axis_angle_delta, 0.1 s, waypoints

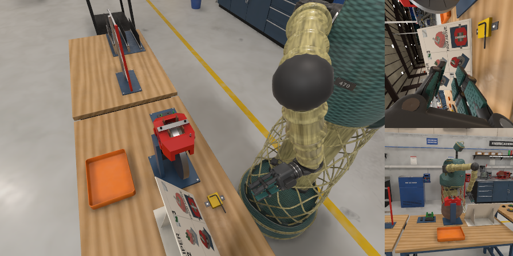R 540 -43 203, 87 -38 -32, -10 48 -87, 25. Base. Camera 986 34 944, -51 -47 -72, -68 73 1

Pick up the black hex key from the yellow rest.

position: 1.4 -5.8 -9.2; rotation: -0.93 0.26 0.26 22.4
base: 0.0 0.0 0.0
